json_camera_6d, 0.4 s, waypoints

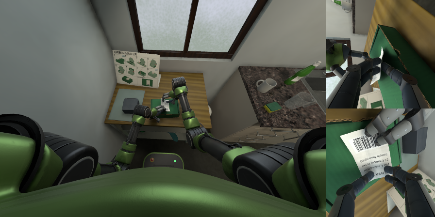R 20 -67 890, -60 29 75, -79 -39 -48, 22, tips 0 -23 147, 12 16 146, -12 16 146. L 1 8 856, 71 -24 67, -38 66 65, 0, tips 0 8 145, 12 -7 147, -12 -7 146. Base. Camera 864, 0 -47 -89
{"right": {"position": [0.020, -0.067, 0.890], "rotation": [-0.148, 0.875, -0.461, -0.789, -0.385, -0.478], "gripper": 0.022, "thumb": [0.000, -0.023, 0.147], "index": [0.012, 0.016, 0.146], "middle": [-0.012, 0.016, 0.146]}, "left": {"position": [0.001, 0.008, 0.856], "rotation": [0.597, 0.711, -0.372, -0.382, 0.659, 0.647], "gripper": 0.000, "thumb": [0.000, 0.008, 0.145], "index": [0.012, -0.007, 0.147], "middle": [-0.012, -0.007, 0.146]}, "base": [0.000, 0.000, 0.000]}

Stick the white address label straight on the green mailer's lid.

{"right": {"position": [0.037, -0.042, 0.877], "rotation": [-0.140, 0.876, -0.462, -0.737, -0.404, -0.541], "gripper": 0.016, "thumb": [0.000, -0.017, 0.145], "index": [0.012, 0.016, 0.146], "middle": [-0.012, 0.016, 0.146]}, "left": {"position": [0.002, 0.009, 0.855], "rotation": [0.597, 0.711, -0.371, -0.383, 0.659, 0.647], "gripper": 0.001, "thumb": [0.000, 0.005, 0.145], "index": [0.012, -0.005, 0.146], "middle": [-0.012, -0.006, 0.147]}, "base": [0.000, 0.000, 0.000]}
